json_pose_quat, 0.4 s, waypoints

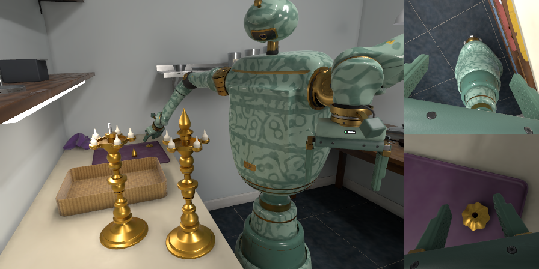R 189 -850 60, 18 -68 -71, -96 -26 1, 57. L 257 365 284, -1 -1 -100, 57 -82 0, 110. Base. Camera 741 592 523, -53 -80 -28, -83 56 -3
{"right": {"position": [0.189, -0.850, 0.060], "rotation": [0.234, 0.736, -0.559, 0.301], "gripper": 0.057}, "left": {"position": [0.257, 0.365, 0.284], "rotation": [0.001, 0.954, 0.300, -0.005], "gripper": 0.110}, "base": [0.000, 0.000, 0.000]}

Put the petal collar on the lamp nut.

{"right": {"position": [0.189, -0.850, 0.021], "rotation": [0.228, 0.743, -0.552, 0.301]}}
